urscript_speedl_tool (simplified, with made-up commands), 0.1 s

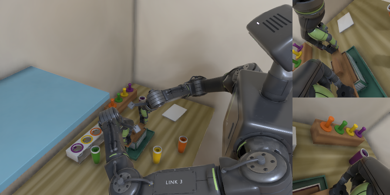R 19 724 842, 0 100 2, -32 -2 95, 14, tips 9 27 123, 17 66 125, 7 45 62, -10 43 56, -22 42 51. L -52 723 704, -2 100 1, -41 0 -91, 13, tips 22 -27 124, 15 -66 125, 7 -45 63, -10 -43 56, -22 -42 51. Base. Camera 817, 3 58 82, 100 -5 0

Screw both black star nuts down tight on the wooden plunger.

right: speedl(in_tool([-0.008, 0.006, 0.000, -0.03, -0.01, 0.55]), a=5)
right: rq_move(253)
right: set_thumb([0.000, 0.000, 0.000])
right: set_index([0.000, 0.000, 0.000])
right: set_middle([0.000, 0.000, 0.000])
right: set_ring([0.000, 0.000, 0.000])
right: set_little([0.000, 0.000, 0.000])
left: speedl(in_tool([-0.001, -0.002, -0.004, 0.00, -0.01, 0.57]), a=5)
left: rq_move(255)
left: set_thumb([-0.012, 0.001, 0.000])
left: set_index([0.000, 0.000, 0.000])
left: set_middle([0.000, 0.000, 0.000])
left: set_ring([0.000, 0.000, 0.000])
left: set_little([0.000, 0.000, 0.000])
set_base([0.000, 0.000, 0.00])
